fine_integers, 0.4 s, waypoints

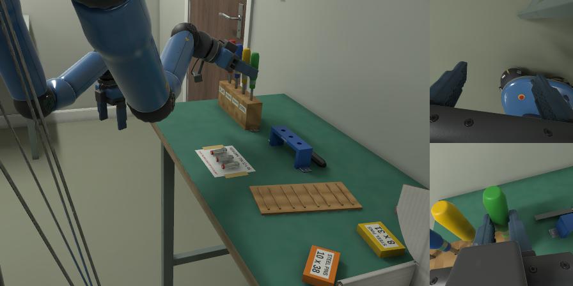R 703 0 995, 77 -44 -45, -50 -87 0, 24. L 469 376 776, 4 0 -100, 2 -100 0, 94. Base. Camera -262 -765 1347, 66 61 -43, 70 -72 5
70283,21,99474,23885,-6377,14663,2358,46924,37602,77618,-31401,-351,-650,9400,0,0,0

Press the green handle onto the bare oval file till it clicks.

70265,21,99249,23899,-6376,14649,4359,46930,37628,77632,-31400,-351,-656,9400,12,40,4
